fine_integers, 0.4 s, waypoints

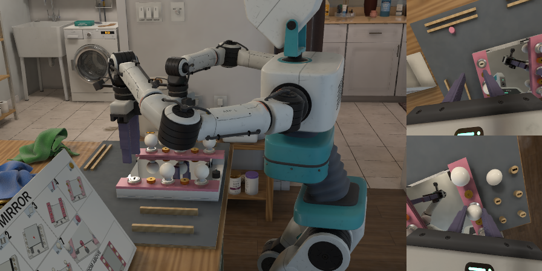R 438 33 88, 0 0 -100, -24 -97 0, 43. L 460 320 155, 0 0 -100, 13 -99 0, 54. Base. Camera -158 1362 651, 34 -87 -35, -94 -35 -2
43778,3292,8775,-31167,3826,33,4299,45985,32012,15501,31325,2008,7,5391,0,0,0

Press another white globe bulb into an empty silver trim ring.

43923,3304,8775,-31140,3818,32,5698,46003,31993,15504,31325,2014,26,5391,-5,-3,-1
